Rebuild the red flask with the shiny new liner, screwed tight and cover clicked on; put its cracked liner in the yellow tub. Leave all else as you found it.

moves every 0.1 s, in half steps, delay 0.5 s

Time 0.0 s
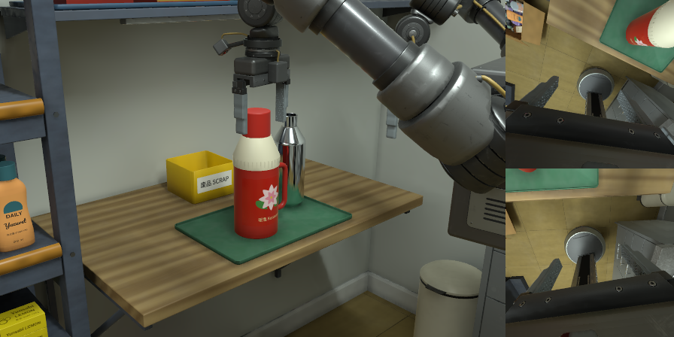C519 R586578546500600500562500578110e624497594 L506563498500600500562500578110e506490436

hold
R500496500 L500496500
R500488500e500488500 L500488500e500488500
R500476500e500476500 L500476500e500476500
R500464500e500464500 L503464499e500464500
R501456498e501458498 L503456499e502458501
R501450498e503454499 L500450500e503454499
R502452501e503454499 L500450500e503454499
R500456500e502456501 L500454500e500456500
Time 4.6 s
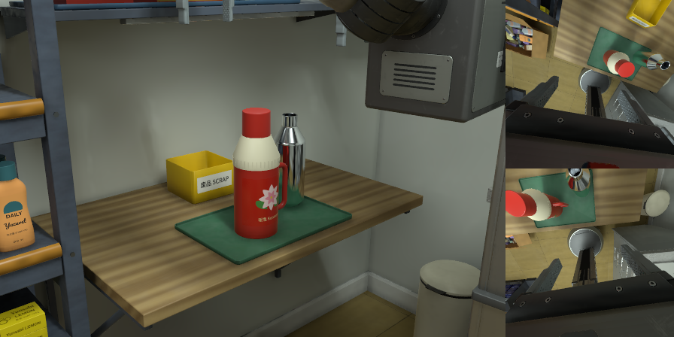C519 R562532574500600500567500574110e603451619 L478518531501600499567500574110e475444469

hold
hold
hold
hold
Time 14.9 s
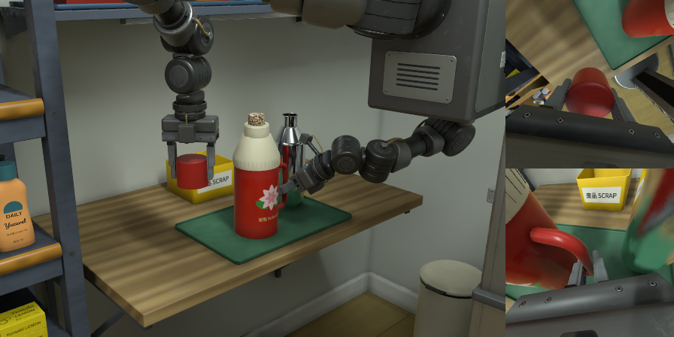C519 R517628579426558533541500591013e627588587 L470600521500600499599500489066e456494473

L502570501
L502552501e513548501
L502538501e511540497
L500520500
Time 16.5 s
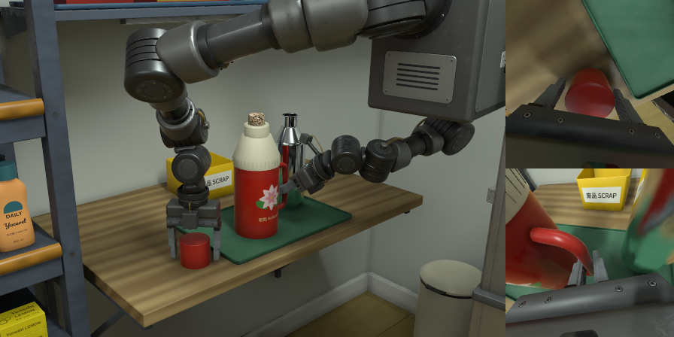C519 R517628579426558533541500591013e627588588 L470644521500600500599500489085e461531477

L500388500
L500384500
L502384501
L500384500e491420483
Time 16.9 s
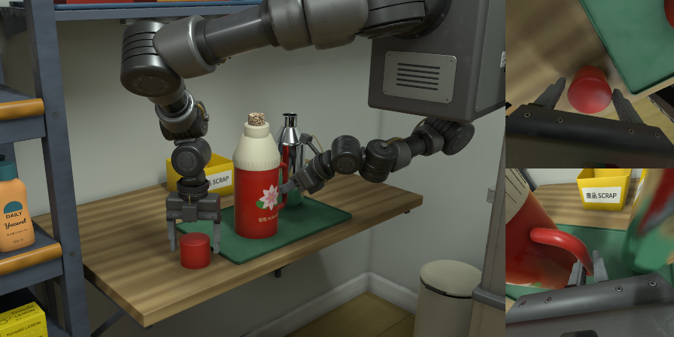C519 R517628579426558533541500591013e627588588 L470638521500600500599500489085e460529476

L500386500e497416489
L499382502
L502384501
L502384501e510406490
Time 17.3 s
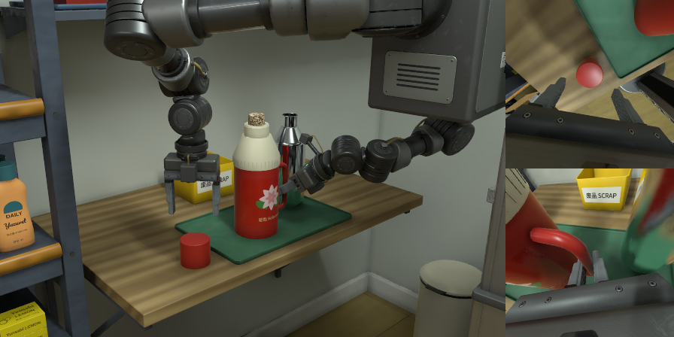C519 R517628579426558533541500591013e627588588 L470614521500600500599500489085e456514472

L511390513e518404505
L529400535e527410529
L548428557498500499470e535428556
L563460575e539456582
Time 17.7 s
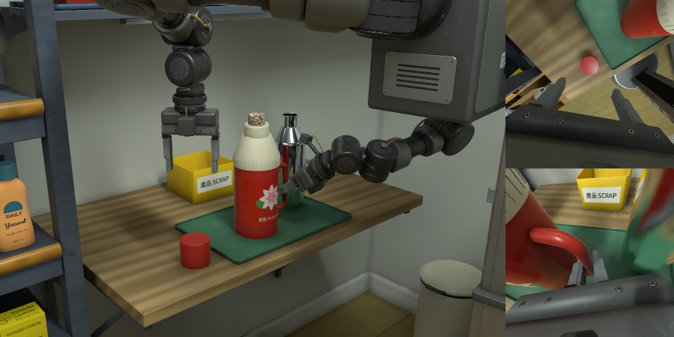C519 R517628579426558533541500591013e627588588 L470587521500600500599500489085e455493468

L572484584e539482593
L576496589e541496597
L574502588e545504595
L576502589e552506594
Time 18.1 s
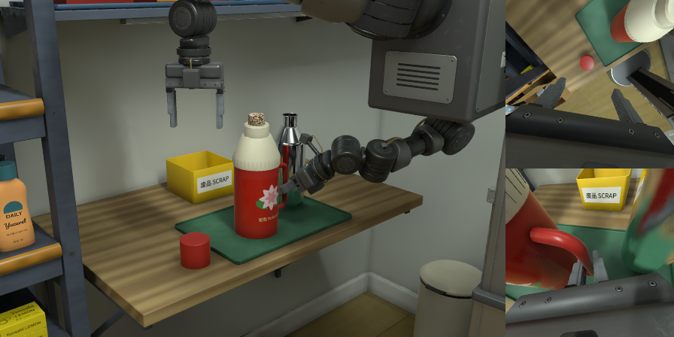C519 R517628579426558533541500591013e627588588 L474568525500600500599500489085e458478469

L570500583e554504583
L562500572
L541500549
L519500520
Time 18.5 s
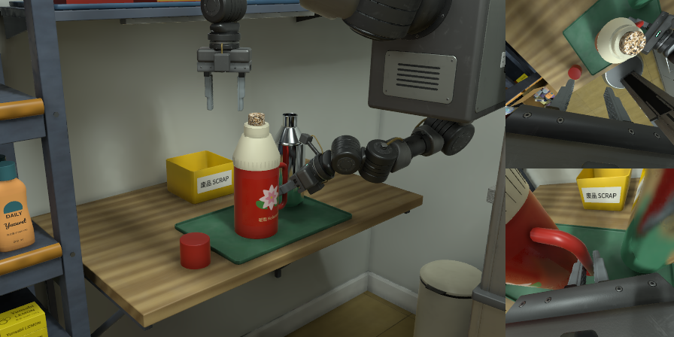C519 R517628579426558533541500591013e627588587 L489564543500600499599500489055e466472488

L503500502
hold
hold
hold
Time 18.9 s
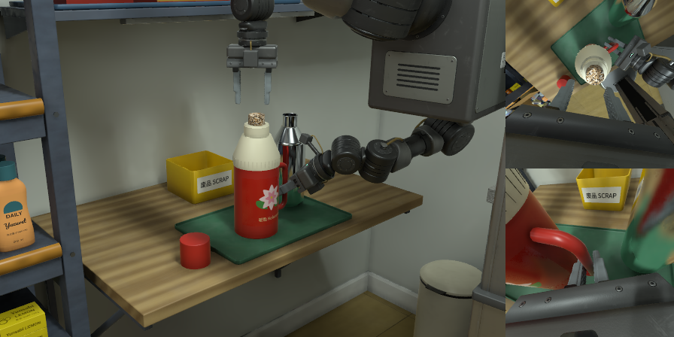C519 R517628579426558533541500591013e627588588 L503565560500600499599500489055e478473506

L499524502
L500546500
L500554500
L499546502
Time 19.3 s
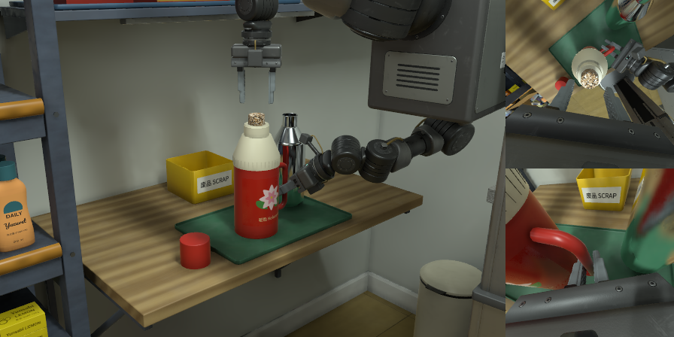C519 R517628579426558533541500591013e627588588 L504565561500600500599500489055e480473509

L500530500
hold
hold
L500498500500500500474
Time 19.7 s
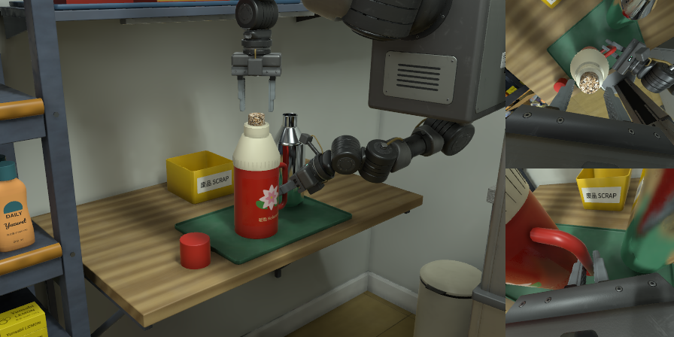C519 R517628579426558533541500591013e627588588 L504571561500600499599500489055e479477510

hold
hold
hold
hold
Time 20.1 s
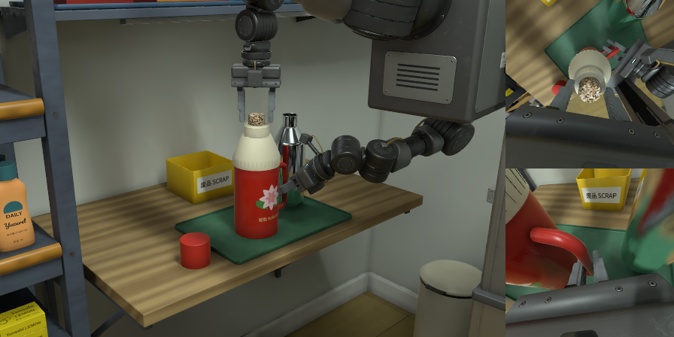C519 R517628579426558533541500591013e627588588 L504576561500600500599500489055e479482511

hold
L500498500
L500480500
L500458500500500500504
L500442500e508456491
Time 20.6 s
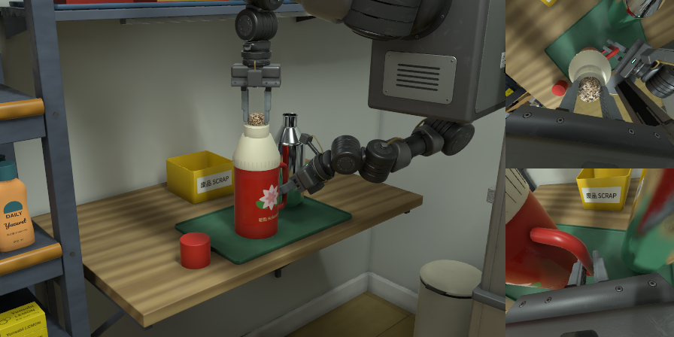C519 R517628579426558533541500591013e627588588 L504576561500600500599500489037e479481511

L502440501e509452489
L500460500
hold
hold
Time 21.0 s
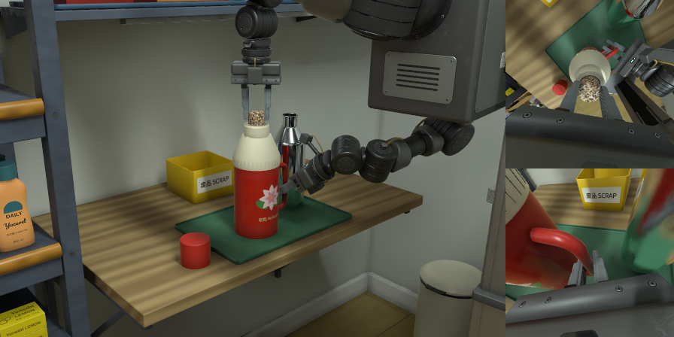C519 R517628579425558533541500591013e627588588 L504573561500600500599500489036e479481511

hold
hold
hold
L493500471502510501500
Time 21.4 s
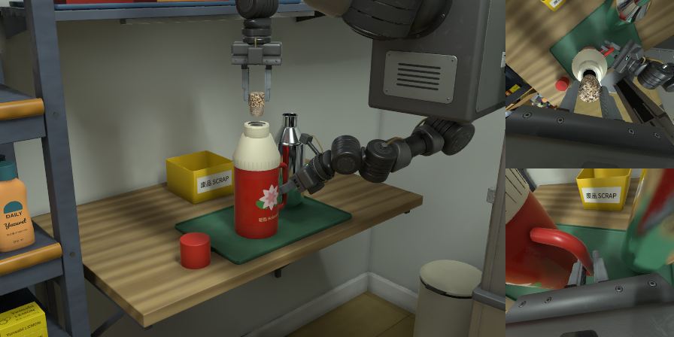C519 R517628579425558533541500591013e627588588 L504563561500600500599500489036e480472509

L485500441502520501500
L476498413500530500500
L470500395500536500500
L467512392500542500500e451494412
L471530396498546499500
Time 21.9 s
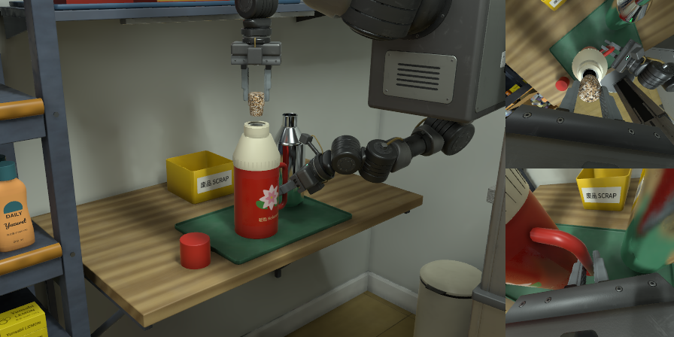C519 R517628579426558533541500591013e627588588 L504563561500600500599500489036e480472509

L480560422498548499500
L486590448500548500500
L493610475499544502500
L497614494499540502500e491582525
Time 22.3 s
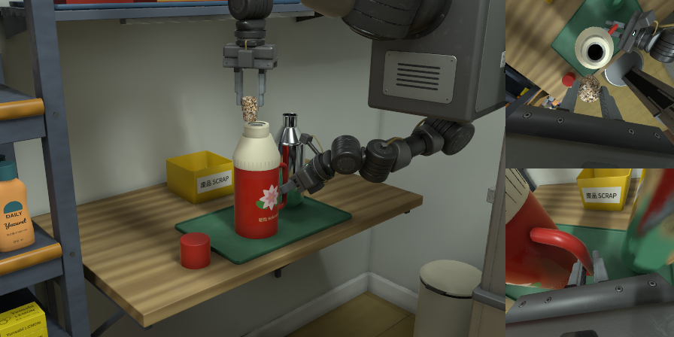C519 R517628579425558533541500591013e627588588 L498563541500600501594501466036e468470490

L499614502500540500500e497582526
L500616500500536500500e499584522
L500614500502522501500
L499614502
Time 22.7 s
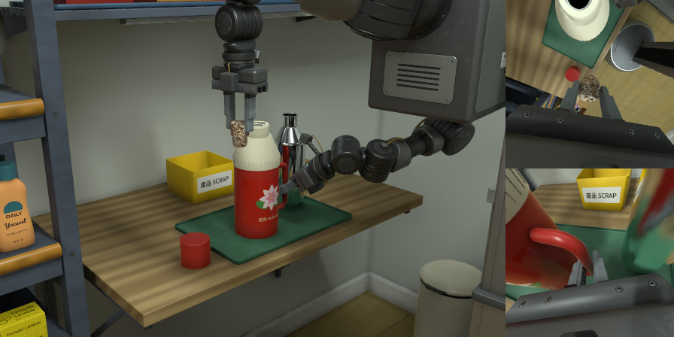C519 R517628579426558533541500591013e627588588 L494575527500600501579500439036e462478483

L499616502
L500612500
L502594501e512590495
L502572501
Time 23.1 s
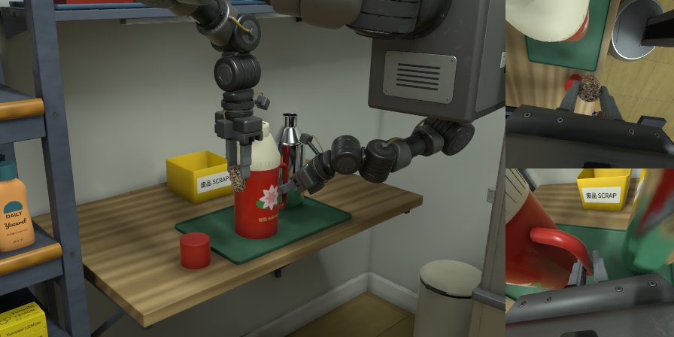C519 R517628579425558533541500591013e627588587 L494600526500600499559499419036e461496488

L500554500
L500538500
L500520500
L500506500
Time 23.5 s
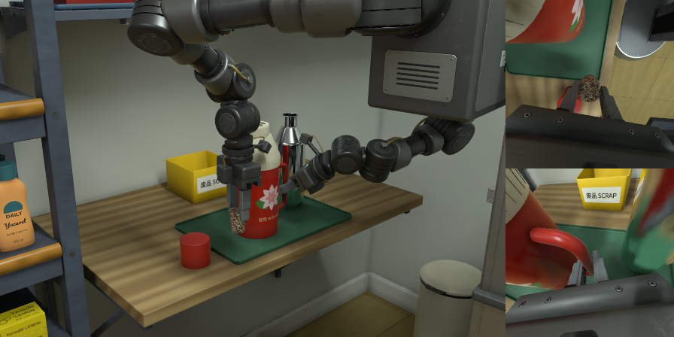C519 R517628579425558533541500591013e627587588 L494624526500600500555500417036e463516490

hold
hold
L500504500500500500519
hold
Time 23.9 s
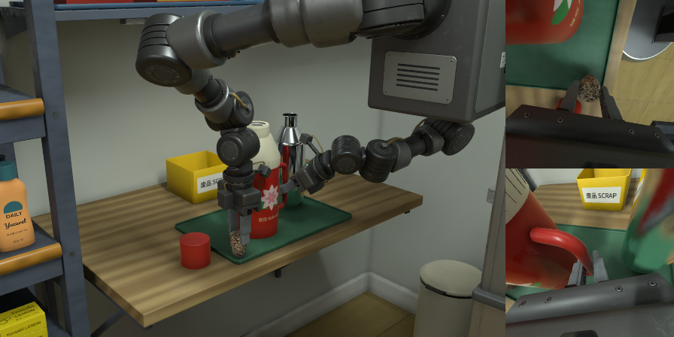C519 R517628579425558533541500591013e627588588 L494637526500600500556500417036e465527490

hold
hold
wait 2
L500482500
L500456500
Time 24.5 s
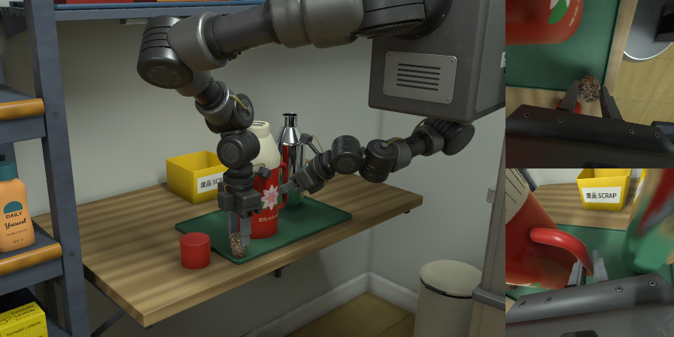C519 R517628579425558533541500591013e627588588 L494637526500600500556500417040e465528490

L498426499
L500404500e483426497
L500390500
L501386498
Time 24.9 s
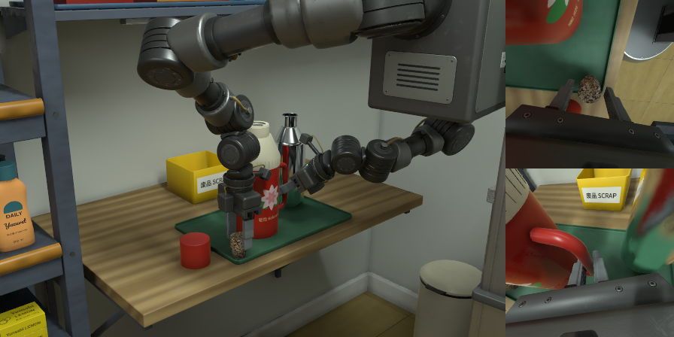C519 R517628579425558533541500591013e627588588 L494638526500600500556500417056e465528490

L501390498498516499500
L500398500498546499500
L500406500497576501500e502414497
L500412500499598502500e508416498
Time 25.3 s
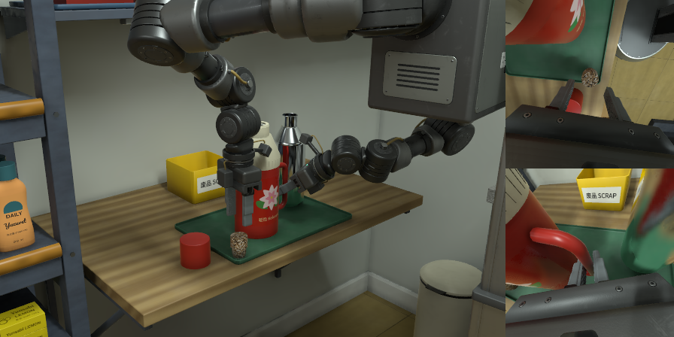C519 R517628579425558533541500591013e627588588 L494621527500600501556501417056e462518489

L501418503500608500500e510422494
L502424508498612499500
L505434516498612499500
L508446527500610500500
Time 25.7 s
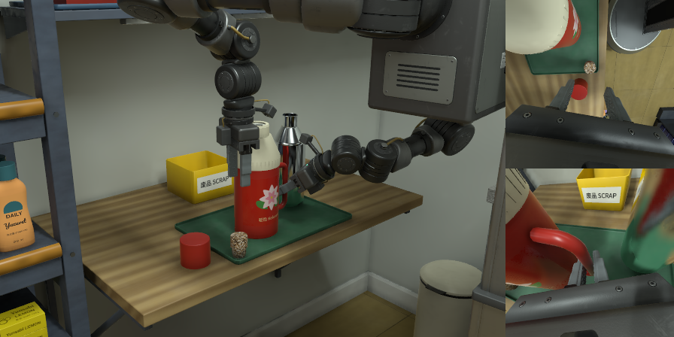C519 R517628579425558533541500591013e627588588 L494598526500600501536501407056e460500486

L511458541500612500520e523458524
L516470553499612502500e533464544
L519480564499614502500e535476552
L521490572500614500500e540486559
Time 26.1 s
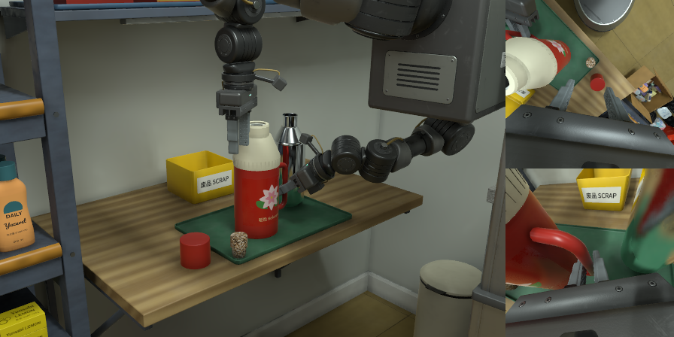C519 R517628579425558533541500591013e627588588 L494581527500600500460500409056e462483485

L522498579500612500500e546490565
L523500582502612501500e550490565
L522500575502604501500e550492558
L520500566500592500500e546490549
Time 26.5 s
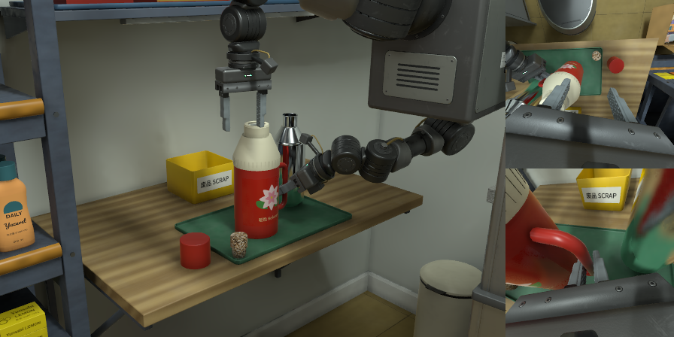C519 R517628579425558533541500591013e627588588 L497573536500600500406500467075e466475490

L514500545500564500500e533496535
L504498521500532500500
hold
L498500499
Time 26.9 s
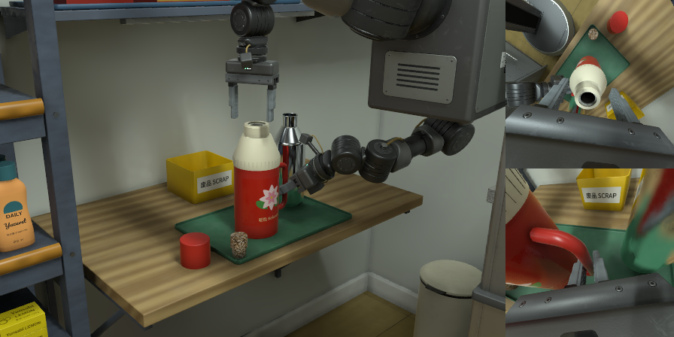C519 R517628579425558533541500591013e627588588 L502572553500600500411500546076e476472504

hold
L502514501
L500534500
L498548499503498499500
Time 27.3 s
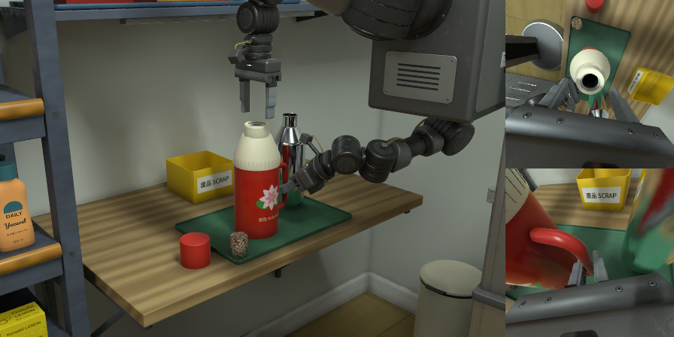C519 R517628579425558533541500591013e627588588 L504572561500600500435500576076e483471511

L498550499
L498538499
hold
L502502501
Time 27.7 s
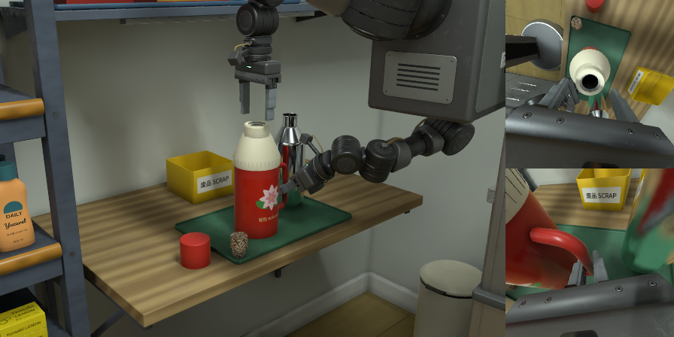C519 R517628579425558533541500591013e627588588 L504574561500600500435500576076e483471512

hold
L501500498500500500470
hold
hold
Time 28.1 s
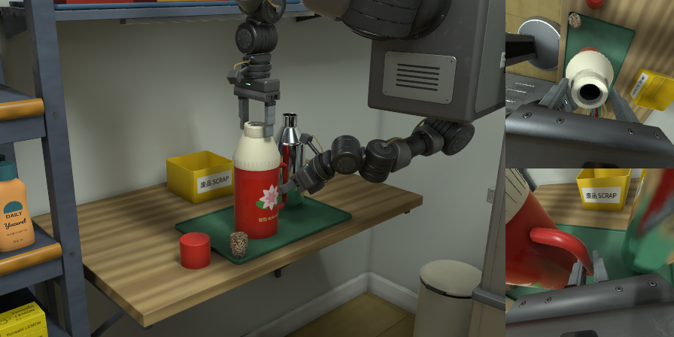C519 R517628579425558533541500591013e627588588 L504583561500600501434499575076e482479513

hold
L500500500
hold
L500500500500492500500
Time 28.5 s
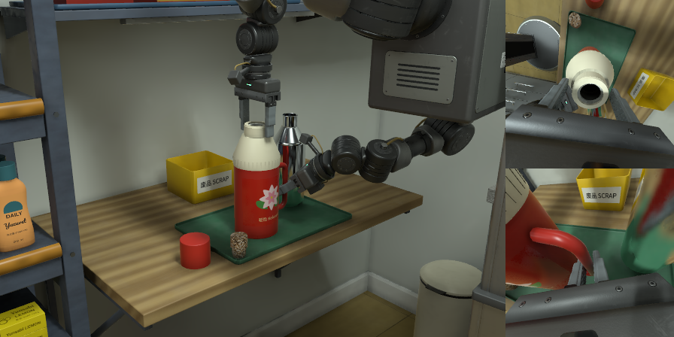C519 R517628579425558533541500591013e627588588 L504583561500600501434499575070e482479513

L500500500500474500500
L500500500500452500500
L500500500500432500500
L500500500498414499500
L500500500499400497500e492518498
